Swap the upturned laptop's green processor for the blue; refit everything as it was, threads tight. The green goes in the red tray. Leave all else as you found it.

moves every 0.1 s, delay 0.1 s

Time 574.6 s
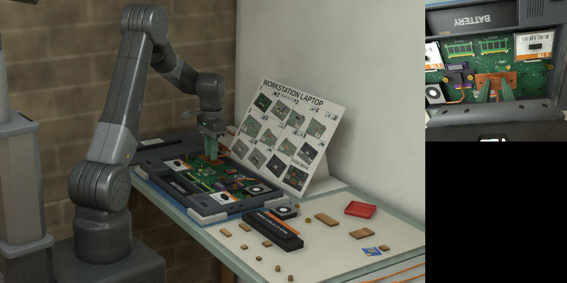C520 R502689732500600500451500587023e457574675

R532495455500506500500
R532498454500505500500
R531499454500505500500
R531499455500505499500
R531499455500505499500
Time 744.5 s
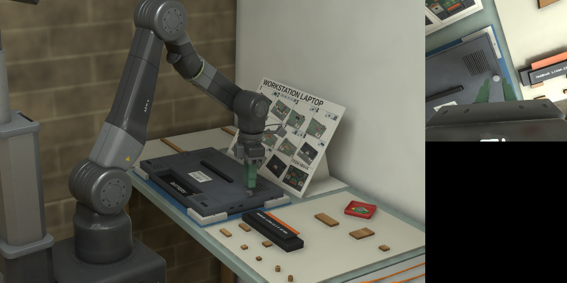C520 R528690682500600500526500403026e469567651

R498515499
R498516499
R499511499
R499507499
R500504500
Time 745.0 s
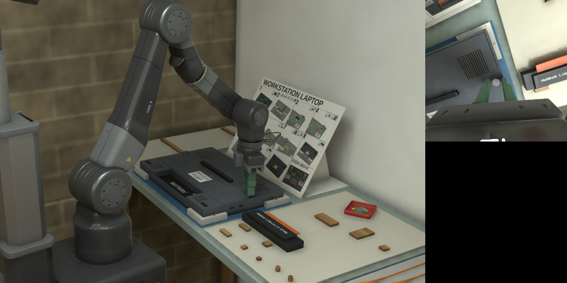C520 R528696682499600500526500403026e472569654

hold
R499500499
R499499499500500499474
hold
R499499499500500500500
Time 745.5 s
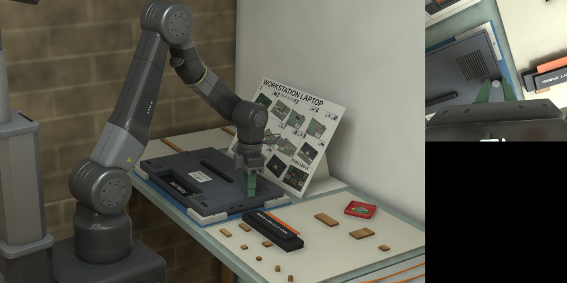C520 R528697682500600500526500404026e472569655

R499500499
hold
hold
R499500499500525500500
R499501499500550500500
R499501499500559500500
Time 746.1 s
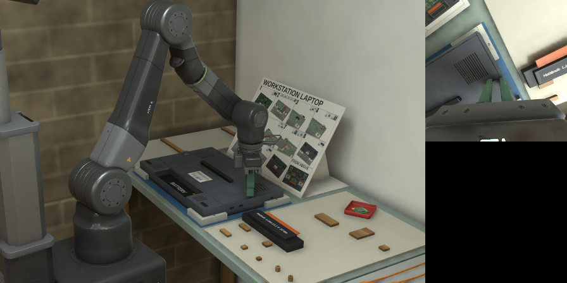C520 R528697682500600500501500400016e472569654

R499501499500559501500
R499501500500560501500
R499501500500560500500
R499501500500560500500
R499501500500560500500
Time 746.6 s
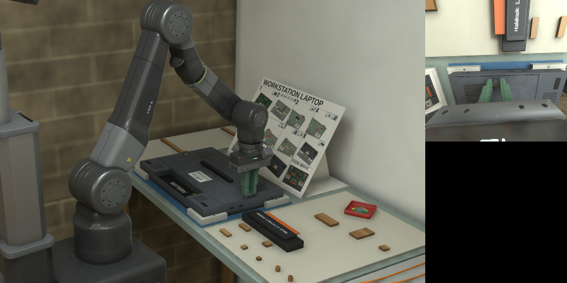C520 R528697682500600500411500454016e472569655

R499501499500560500500
R499501499500560500500
R499501499500560500500
R499501500500560500500
R499501500500560500500
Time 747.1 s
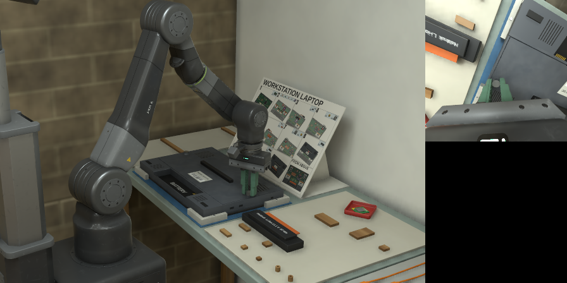C520 R528697682500600500420500560016e472569655

R499501500501560500500
R499501499501560500500
R499501499500560500500
R499501499500560500500
R499501499501560500500
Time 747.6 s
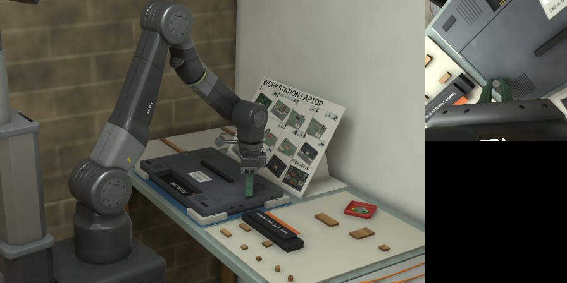C520 R528697682500600500508500600016e472569655

R499501499501560500500
R499501499500560500500
R499501499500560500500
R499501499501560500500
R499501499500560500500
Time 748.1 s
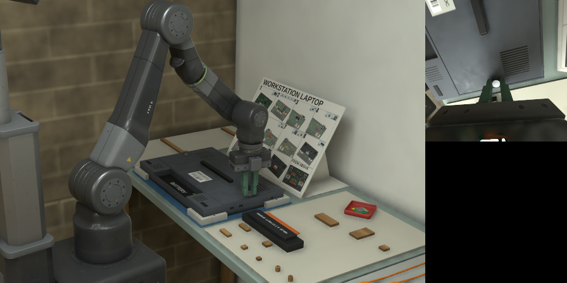C520 R528697682500600500597500526016e473569655

R499501499500556500510
R499501499500536500500
hold
R499501499500502500500
R499499500500496500500
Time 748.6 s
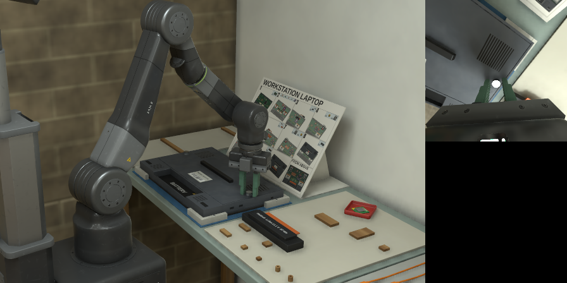C520 R528698682500600500592500461026e473569655

R499498500500475500500
R500498500500452500500
R500499499500442500500
R499499499500441500500
R499499499500440500500
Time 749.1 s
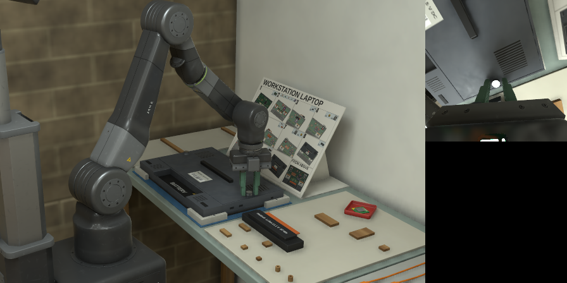C520 R528697682500600500598500519026e473569655

R499499500501440500500
R499500499501440500500
R499499499500440500500
R499499499500440500500
R500499500500440500500
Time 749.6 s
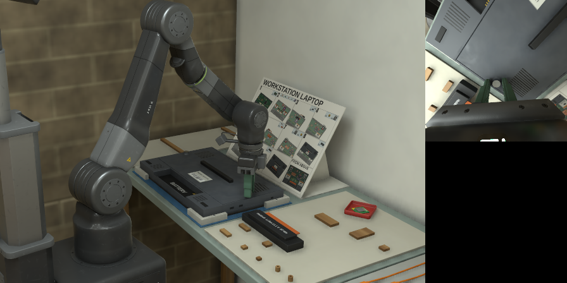C520 R528697682500600500515500599026e473569655

R500500499500440499500
R499500500500440499500
R499499500500440500500
R499499499500440500500
R499499499500440500500
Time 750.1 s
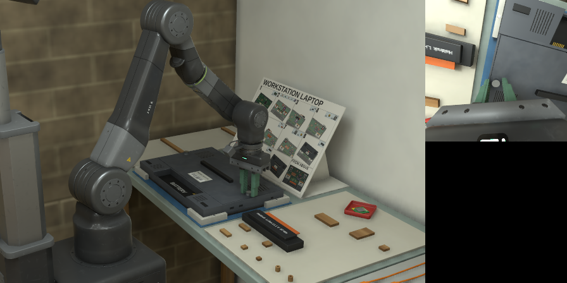C520 R528697682500600500418500557026e473569655

R499499499500440500500
R499499499500440499500
R500500499500440499500
R499500500500440500500
R499500500500441500500
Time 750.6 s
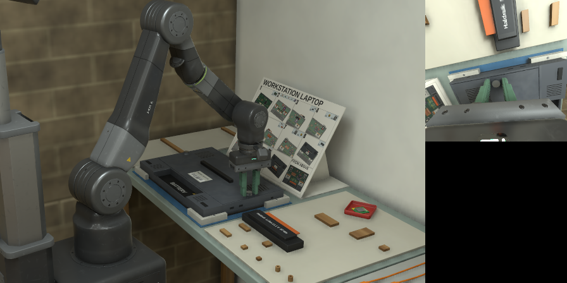C520 R528697682500600500413500450026e472569655

R499499499500440500500
R499499499500440500500
R500499499500440499500
R500499500500444499474
R499499500500465500500
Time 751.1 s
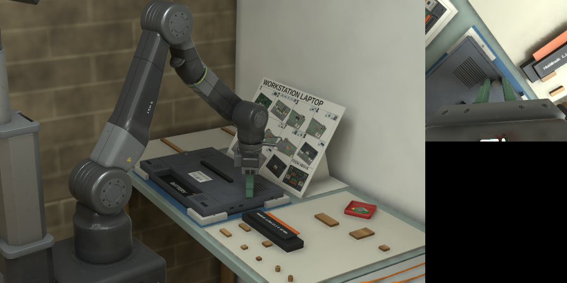C520 R528697682500600500506500400026e473569655

hold
R499500499500498500500
hold
hold
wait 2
R499499499500525500500
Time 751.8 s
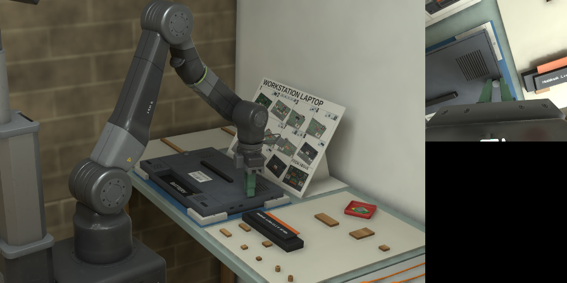C520 R528697682500600500527500404016e473569655

R499499499500550500500
R499499499500559500500
R499499499500560500500
R499499499500560500500
R499499499500560500500
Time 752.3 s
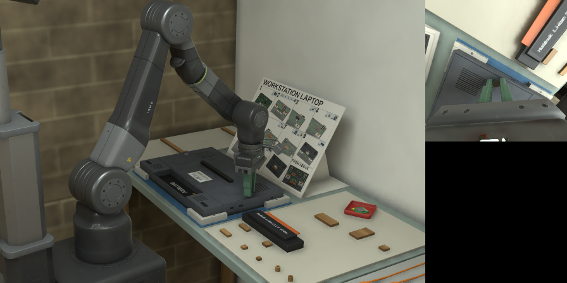C520 R528697682500600500449500414016e473569655

R499499499500560500500
R499499499500560500500
R499499499500560500500
R499499499500560500500
R499499499500560500500
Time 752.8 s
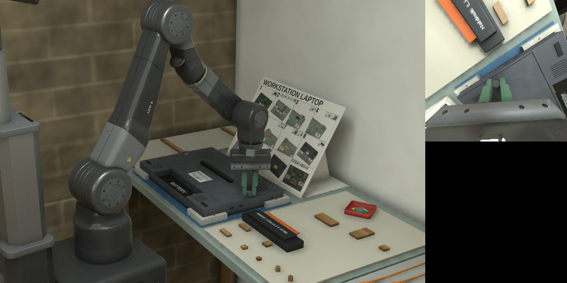C520 R528697682500600500400500509016e473569655

R499499499500560500500
R499499499500560500500
R499499499500560500500
R499499499500560500500
R499499499500560500500
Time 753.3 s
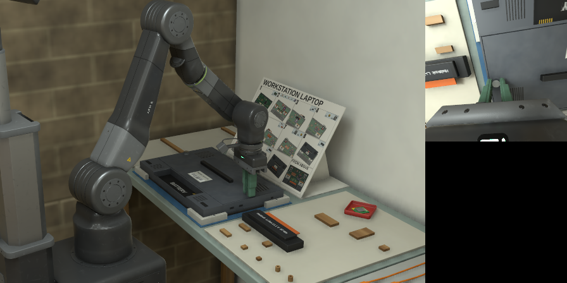C520 R528697682500600500465500594016e473569655

R499499499500560500500
R499499499500560500500
R499499499500560500500
R499499499500560500500
R499499499500560500500
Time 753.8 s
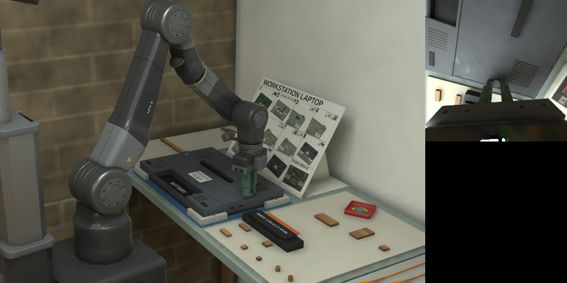C520 R528697682500600500569500573016e473569655

R499500499500560500500
R499499499500560500500
R499499499500556500510
R499499499500535500500
hold
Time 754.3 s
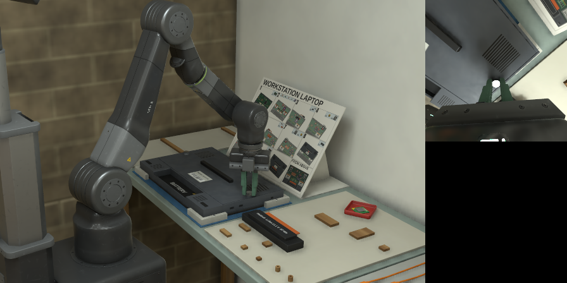C520 R528697682500600500596500472016e473569655

R499499499500502500500
R500500500500496500500
R500500500500475500500
R499499499500452500500
R499499499500442500500
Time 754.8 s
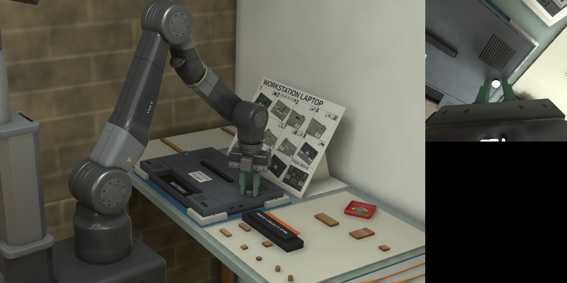C520 R528697682500600500595500468026e473569655

R499499500500441500500
R499500500500440500500
R499499499500440500500
R499499499500440500500
R500499499500440500500
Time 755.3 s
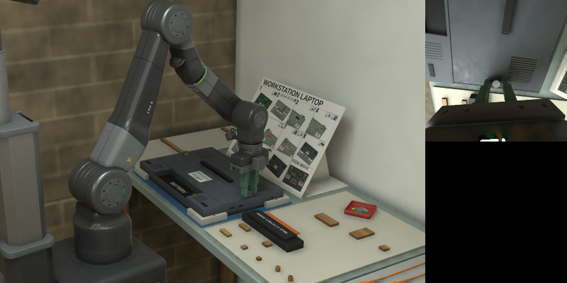C520 R528697682500600500565500576026e473569655

R500500499500440500500
R499500499500440500500
R499499500500440500500
R499499500500440500500
R499499499500440500500
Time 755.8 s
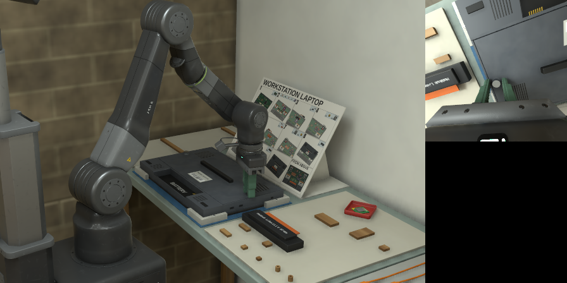C520 R528697682500600500460500592026e473569655

R499499499500440500500
R499499499500440500500
R499500500500440500500
R499500499500440500500
R500499499500440500500
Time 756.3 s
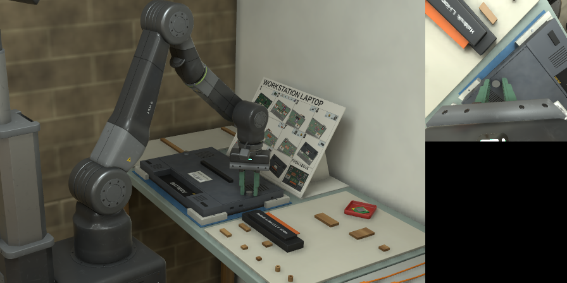C520 R528697682500600500400500504026e473569655

R500499499500440499500
R499499500500440499500
R499499500500441500500
R499499499500441500500
R499500499500440500500
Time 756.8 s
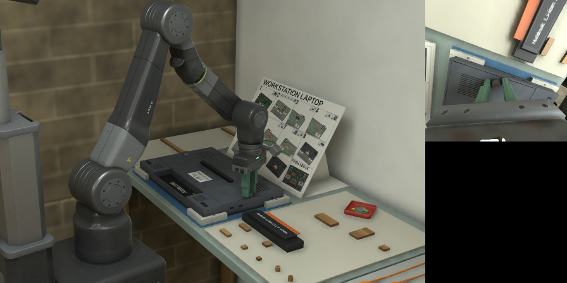C520 R528697682500600500452500412026e473569655

R499499499500444500474
R499499500500465500500
R500499499501487500500
hold
hold
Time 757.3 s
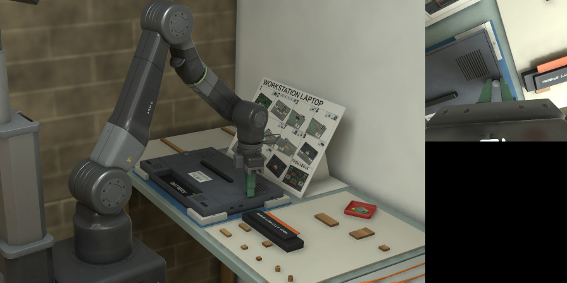C520 R528697682500600500527500404017e473569655

hold
R499500499500525500500
R499500499500550500500
R499500499500560500500
R500500499500560500500
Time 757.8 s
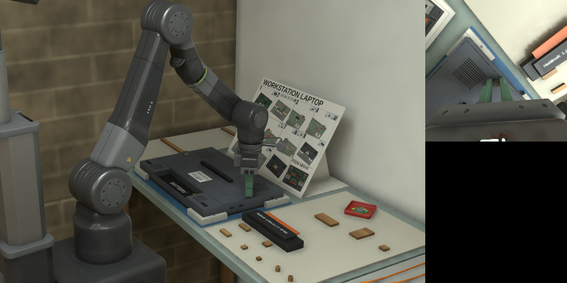C520 R528697682500600500480500402016e473569655

R500500499500560500500
R499500499500560500500
R499500499500560500500
R499500499500560500500
R499500499500560500500
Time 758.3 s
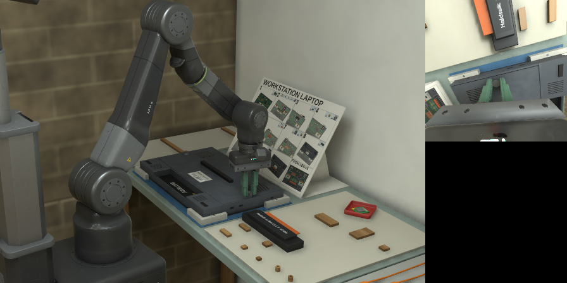C520 R528697682500600500406500465016e473569655

R499500499500560500500
R499500499500560500500
R499500499500560500500
R499500499500560500500
R499500499500560500500
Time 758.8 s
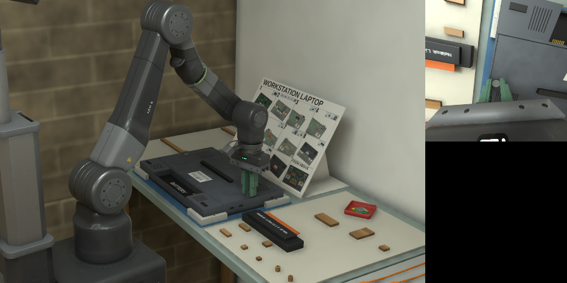C520 R528697682500600500436500577016e473569655

R499500499500560500500
R499500499500560500500
R499500499500560500500
R499500499500560500500
R499500499501560500500
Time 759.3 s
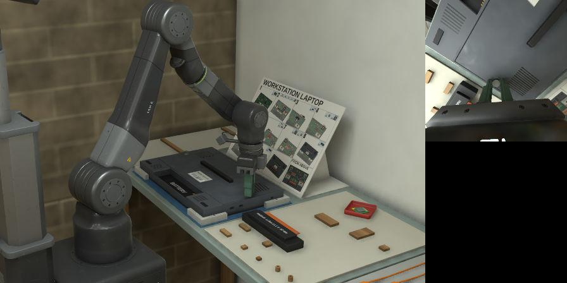C520 R528697682500600500541500591016e473569655

R499500499501560500500
R499500499500560500500
R499500500500560500500
R499500500500560500500
R499500500500555500510
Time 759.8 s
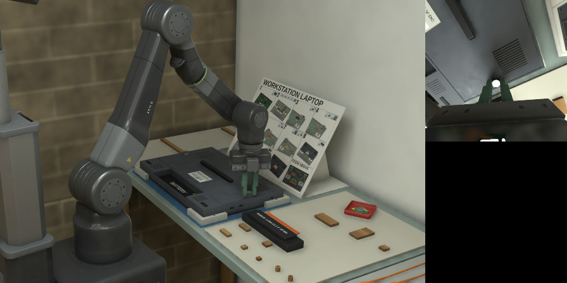C520 R528697682500600500600500503016e473569655

R499500500500535500500
R499500500500513500500
hold
hold
R500499499
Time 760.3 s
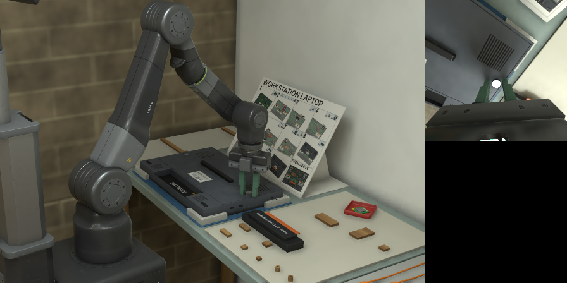C520 R528698682500600500592500461026e473570655

R500499499500496500500
R499499499500475500500
R499499499500453500500
R499499499500442500500
R499499499500440500500
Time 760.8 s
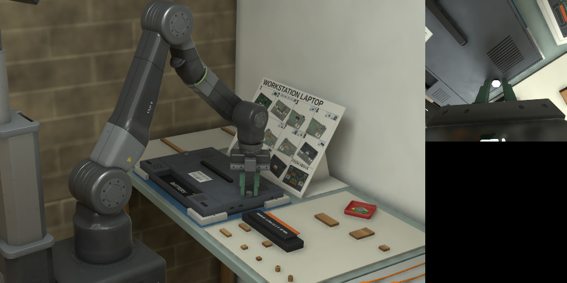C520 R528698682500600500600500507026e473569655

R499499500500440500500
R499500500501440500500
R499500499500440500500
R500499499500440500500
R499499500500440500500
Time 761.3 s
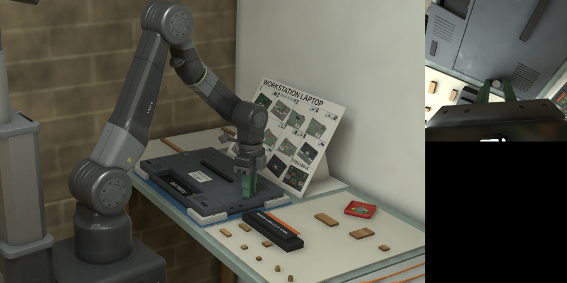C520 R528698682500600500547500588026e473569655

R499499499500440500500
R499499499500440500500
R500499499500440500500
R500500499500440500500
R499500499500440500500
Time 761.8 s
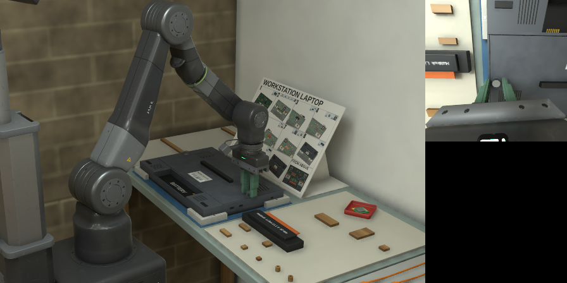C520 R528697682500600500441500581026e473569655

R499499500500440500500
R499499500500440500500
R499499499500441499500
R499500499500441499500
R499499499500440500500
